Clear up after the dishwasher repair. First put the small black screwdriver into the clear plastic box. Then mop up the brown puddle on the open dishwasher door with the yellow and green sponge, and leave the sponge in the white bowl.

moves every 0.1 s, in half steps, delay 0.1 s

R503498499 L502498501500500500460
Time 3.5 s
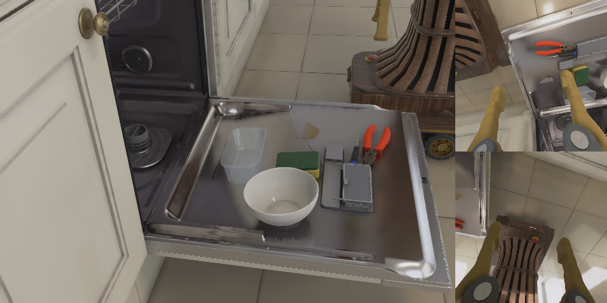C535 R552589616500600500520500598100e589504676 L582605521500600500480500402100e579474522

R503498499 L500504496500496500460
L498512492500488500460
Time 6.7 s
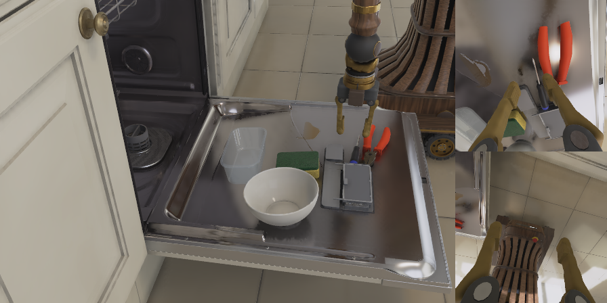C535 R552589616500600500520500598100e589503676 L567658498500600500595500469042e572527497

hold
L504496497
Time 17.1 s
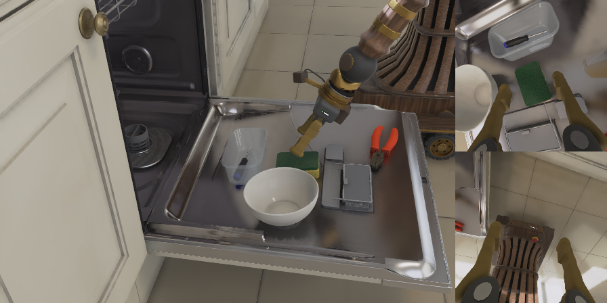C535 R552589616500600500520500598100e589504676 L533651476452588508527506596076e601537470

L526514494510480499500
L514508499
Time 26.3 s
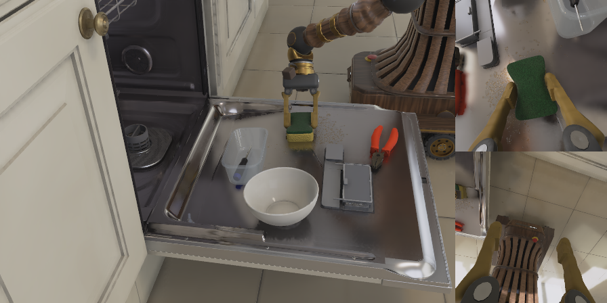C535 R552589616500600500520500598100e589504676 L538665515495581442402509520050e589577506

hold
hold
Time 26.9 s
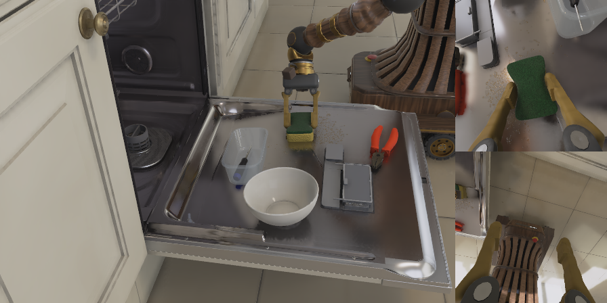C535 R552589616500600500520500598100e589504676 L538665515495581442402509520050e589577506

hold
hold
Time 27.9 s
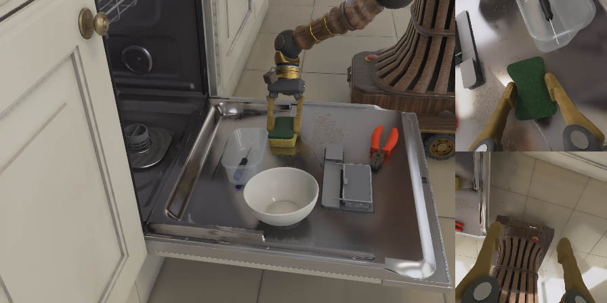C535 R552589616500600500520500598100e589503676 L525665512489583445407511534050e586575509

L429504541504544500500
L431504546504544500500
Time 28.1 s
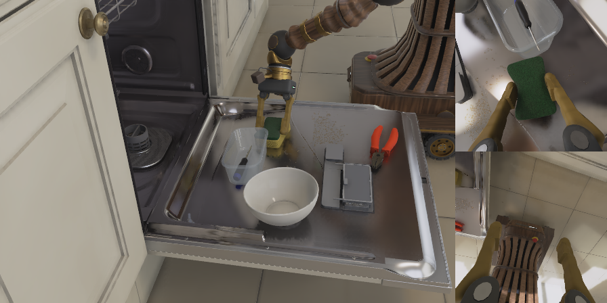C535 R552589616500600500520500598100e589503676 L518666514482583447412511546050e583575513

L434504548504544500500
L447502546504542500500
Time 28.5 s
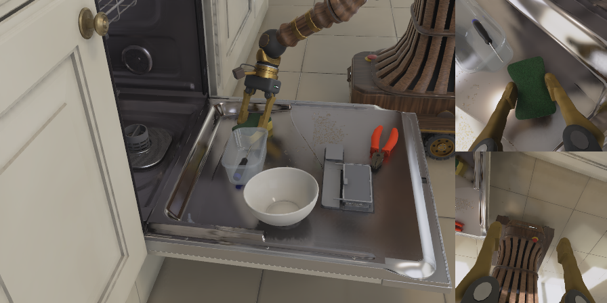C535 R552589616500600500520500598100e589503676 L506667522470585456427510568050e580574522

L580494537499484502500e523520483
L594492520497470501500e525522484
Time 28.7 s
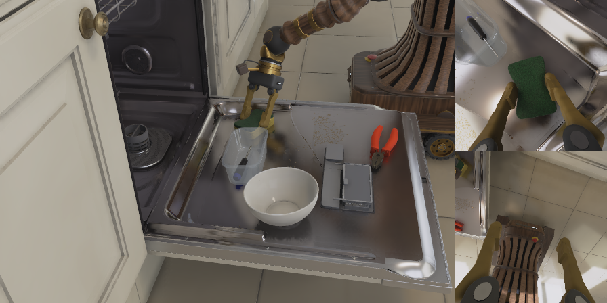C535 R552589616500600500520500598100e589504676 L510667527470585456427509568050e581575520

L600492505497460501500
L602490497497456501500
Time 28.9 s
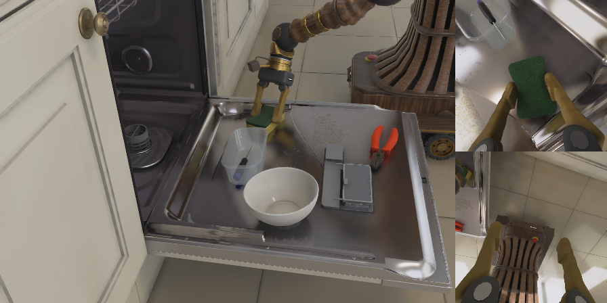C535 R552589616500600500520500598100e589503676 L518666529473584453421509561050e583576517

L605490496496458503500
L609490497496460503500
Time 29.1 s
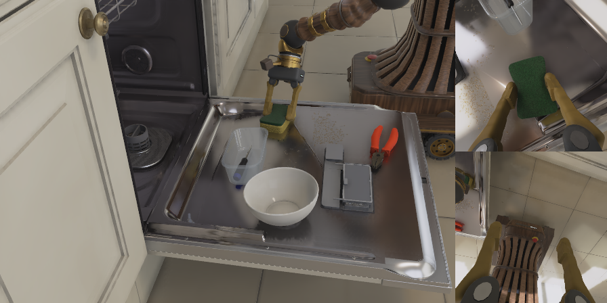C535 R552589616500600500520500598100e589504676 L527665529479584449414509549050e585577514

L612490500497462505500
L614492497497466505500
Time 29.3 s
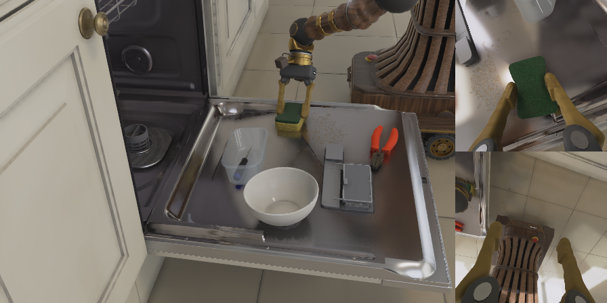C535 R552589616500600500520500598100e589504676 L536664529484583446408508539050e588578510

L613494490499474506500
L613498478501480507500
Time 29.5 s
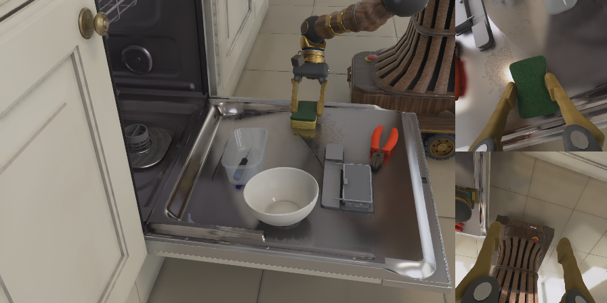C535 R552589616500600500520500598100e589504676 L546663529487582445405506530050e591579507

L610498467501486507500e550508450
L598500456501488507500
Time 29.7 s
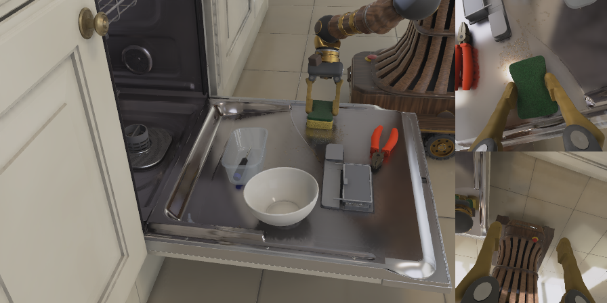C535 R552589616500600500520500598100e589504676 L556663527488582445403503525050e595579502

L562500434500494504500
L520500410499498502500
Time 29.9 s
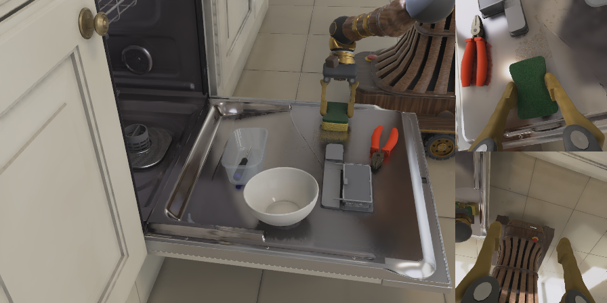C535 R552589616500600500520500598100e589504676 L564663524488582445403501522050e600580497

L489498400498504499500
L470498406498508499500
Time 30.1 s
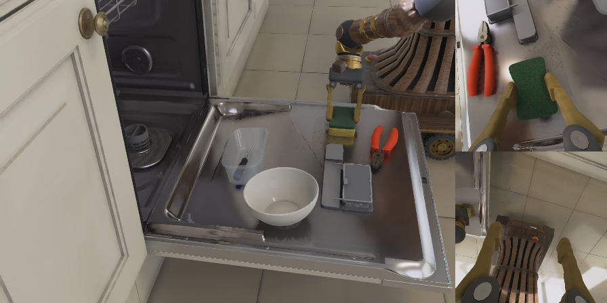C535 R552589616500600500520500598100e589504676 L564663516487582445403500523050e603577491

L443500441499518497500
L419500480498528495500
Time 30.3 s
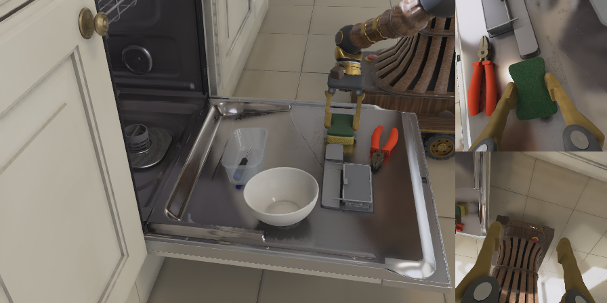C535 R552589616500600500520500598100e589504676 L561663508486582445403501526050e603573487

L410498501498536495500
L416498499500540496500
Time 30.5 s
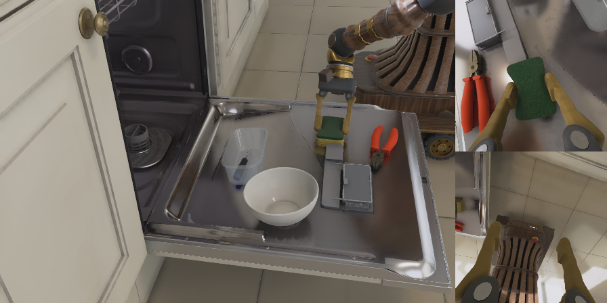C535 R552589616500600500520500598100e589504676 L554663507483582446406503535050e601572487

L433500481500544496500e487494507
L448500466502544497500
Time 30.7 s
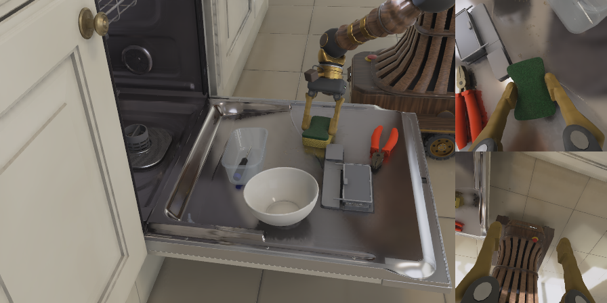C535 R552589616500600500520500598100e589504676 L546663507477583449412505547050e599571489

L460502457503544495500
L463502452503544495500
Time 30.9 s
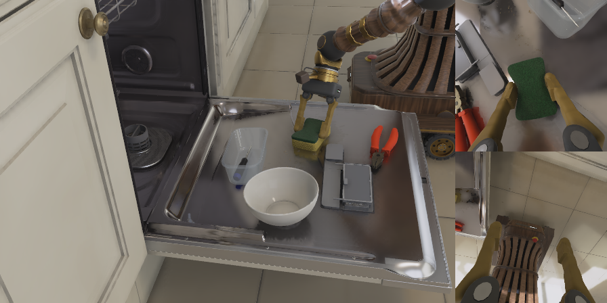C535 R552589616500600500520500598100e589503676 L542663504472584453419506559050e599570488

L465500444502546497500
L466500433502546497500
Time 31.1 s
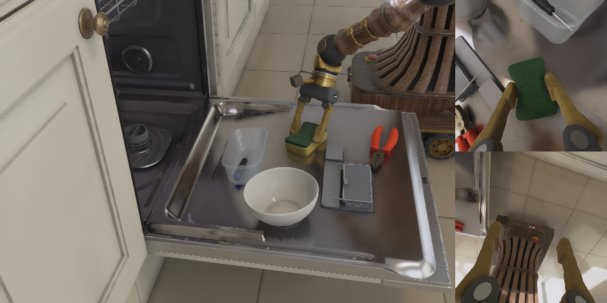C535 R552589616500600500520500598100e589503676 L538664500467585458429507570050e599567485

L468500418504544497500
L468502409504540497500
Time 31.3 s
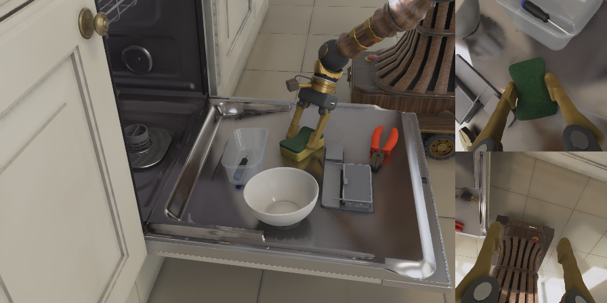C535 R552589616500600500520500598100e589503676 L535664494462585464440507579050e600564482

L467500404
L464500404
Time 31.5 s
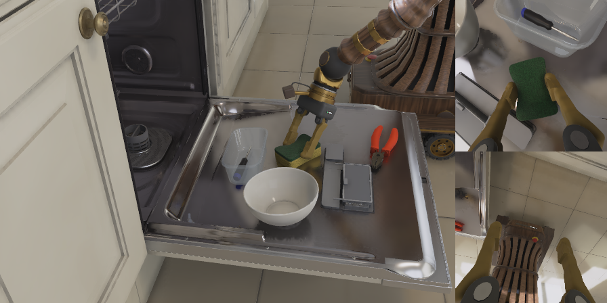C535 R552589616500600500520500598100e589503676 L532664486459586470450507586050e601561479

L468500418500498500500
L476500436
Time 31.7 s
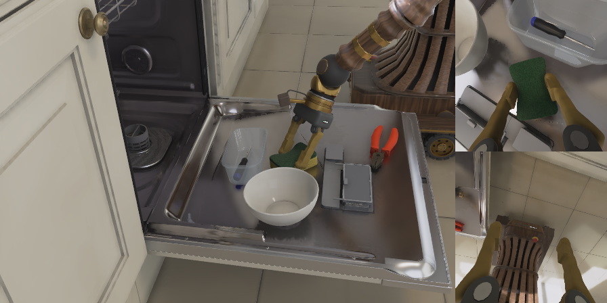C535 R552589616500600500520500598100e589503676 L528664478459586471451506587050e600559479

L485500464
L495500484
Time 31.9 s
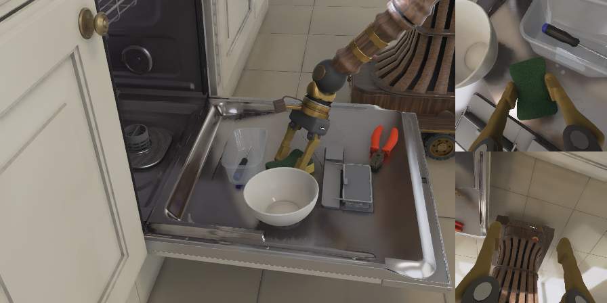C535 R552589616500600500520500598100e589503676 L525664472459586470451506587050e599559480

hold
hold
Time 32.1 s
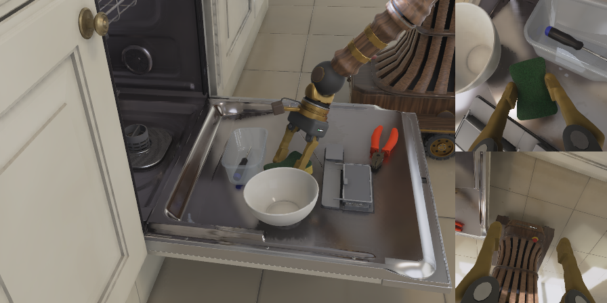C535 R552589616500600500520500598100e589503676 L525664471459586470451506587050e599559480

hold
L508476502499498502500
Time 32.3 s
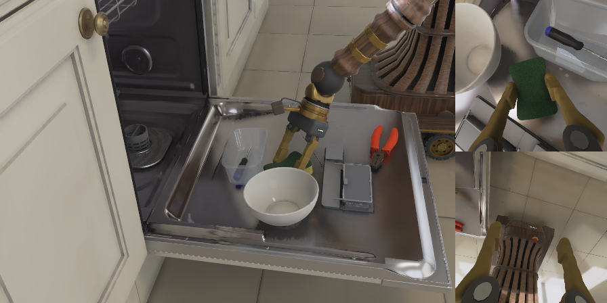C535 R552589616500600500520500598100e589503676 L525664471459586470451506587050e599559480

L510450503498496503500e510482483
L510416506497494505500e518460467
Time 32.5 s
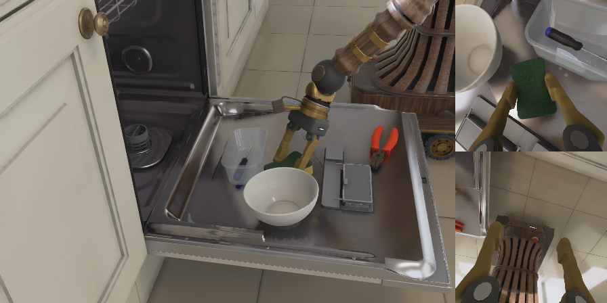C535 R552589616500600500520500598100e589503676 L525662471459586470450506586050e599559479

L512394507499494506500e524448461
L510382499499494506500
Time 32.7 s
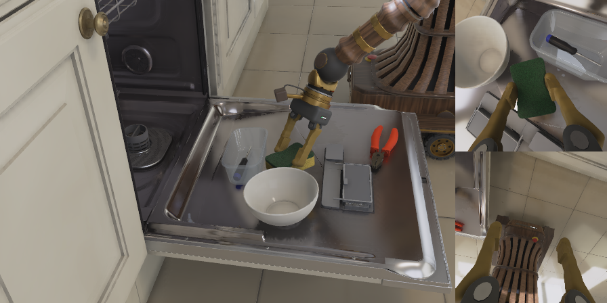C535 R552589616500600500520500598100e589504676 L526654472458585468448506585050e602555476

L507384483499494506500
L493418450498492508500
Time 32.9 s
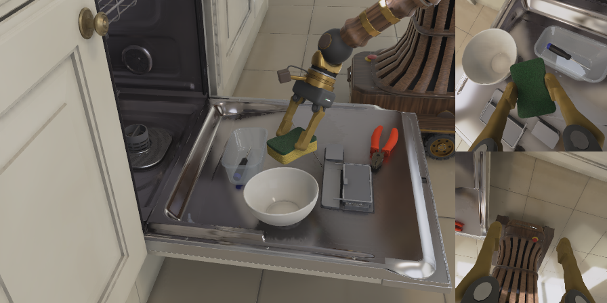C535 R552589616500600500520500598100e589504676 L527643472456584467447505585050e605548471

L483458415498492508500
L474494390498494508500
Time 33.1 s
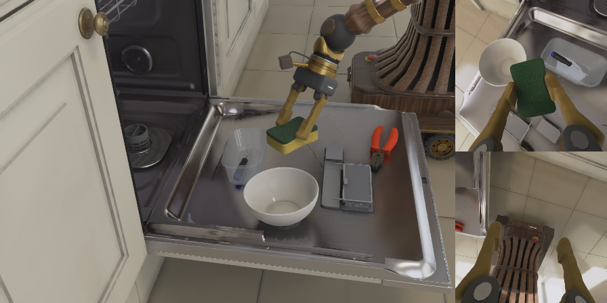C535 R552589616500600500520500598100e589504676 L526636467455583466445505583050e608542468

L471510383498494508500
L473522391499494506500
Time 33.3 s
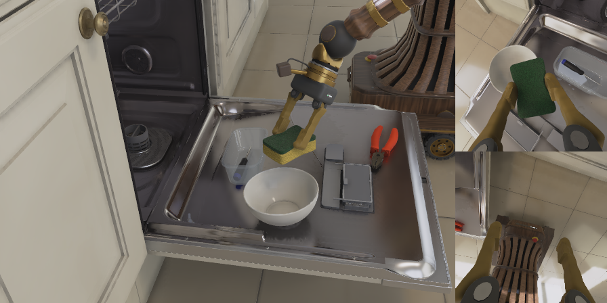C535 R552589616500600500520500598100e589504676 L523637456454581464443504582050e608542468

L477530405499494506500
L485542432
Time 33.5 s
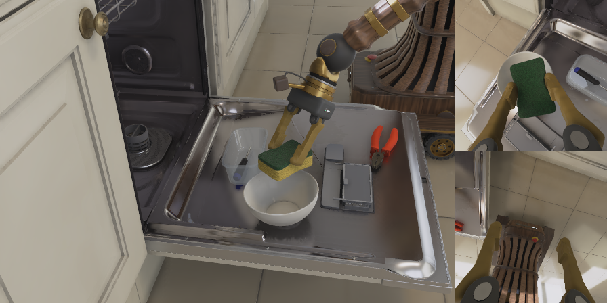C535 R552589616500600500520500598100e589503676 L520639446454581463441503581050e606544469

L494550458
L499558481
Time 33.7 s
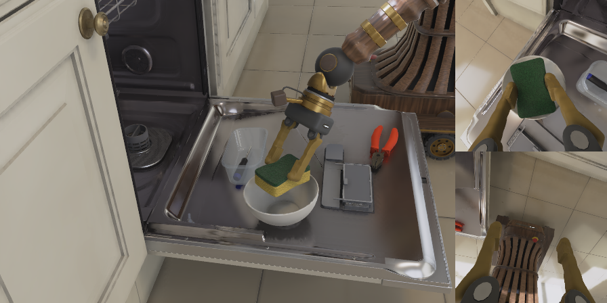C535 R552589616500600500520500598100e589503676 L519643440453580463440502580050e603548472

L503560495e466572557
L503556502
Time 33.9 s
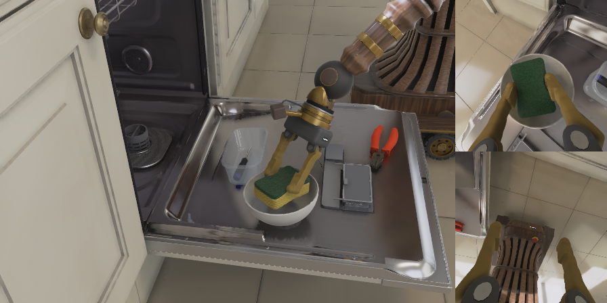C535 R552589616500600500520500598100e589503676 L518649438453580463440502580050e600552475

L506548506500500500500
L506528506
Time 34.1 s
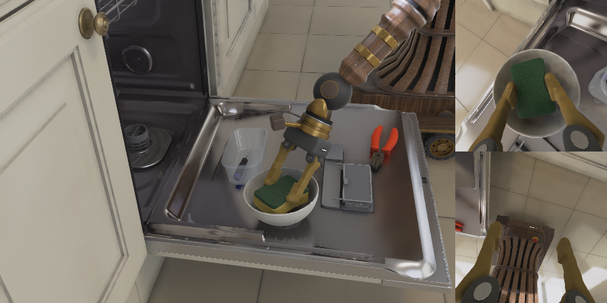C535 R552589616500600500520500598100e589503676 L518654438453580463440502580050e598558480

hold
hold
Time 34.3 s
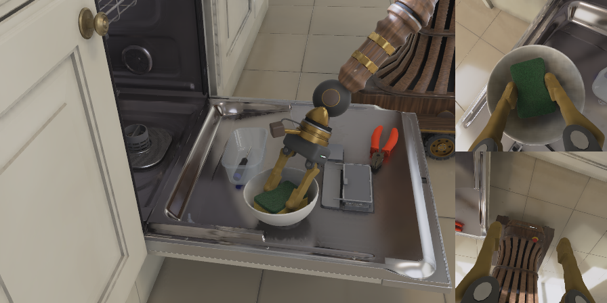C535 R552589616500600500520500598100e589503676 L518657438453580463441502580050e597562483

hold
hold
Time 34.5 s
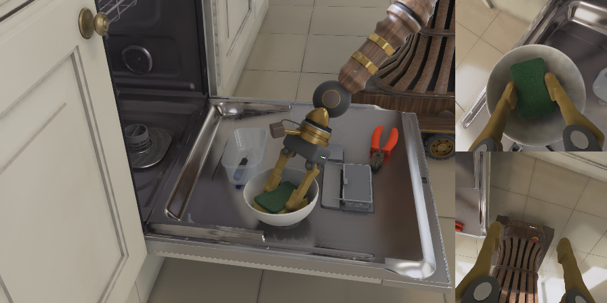C535 R552589616500600500520500598100e589503676 L518657438453580463441502580050e596562484

hold
L508494507
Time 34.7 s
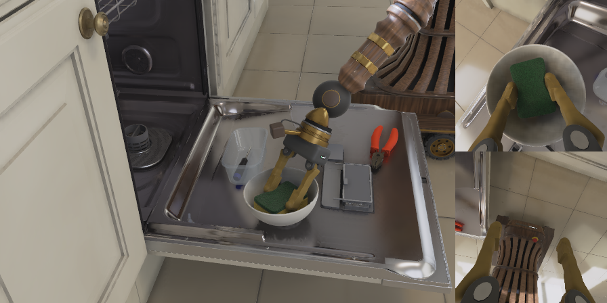C535 R552589616500600500520500598100e589503676 L518657438453580463441502580050e596562484

hold
L508494507
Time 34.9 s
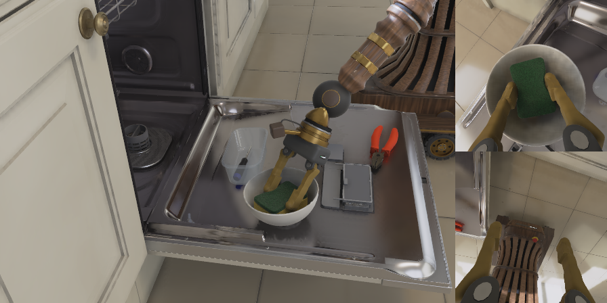C535 R552589616500600500520500598100e589504676 L518657438453580463441502580050e596562484

hold
hold
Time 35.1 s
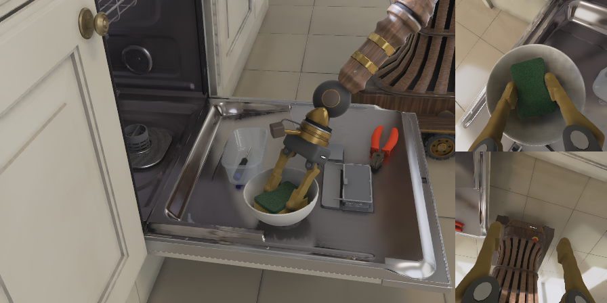C535 R552589616500600500520500598100e589504676 L518657438453580463441502580050e596562484

hold
L508494507500500500534
